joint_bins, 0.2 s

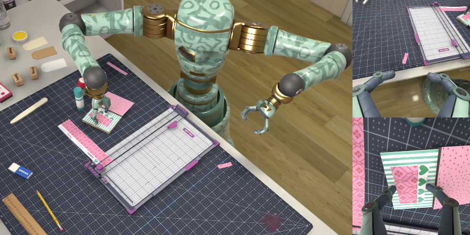R joints 105 74 -94 115 91 -88 -123, 380 -272 783, 1 2 -100, -96 28 0, 44, tips 0 -28 97, 0 27 97. L joints 132 84 -109 127 -75 53 -98, 399 191 889, 46 -54 -71, -76 -64 0, 42, tips 0 27 84, 0 -26 85. Torso joints 192. Camera 1195 85 1838, -63 -9 -77, -20 98 5

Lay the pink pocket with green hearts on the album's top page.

128 128 128 128 128 128 128 135 128 126 128 128 131 128 128 128 128 128 128 128 128 128 128 128 128 128 128 128 128
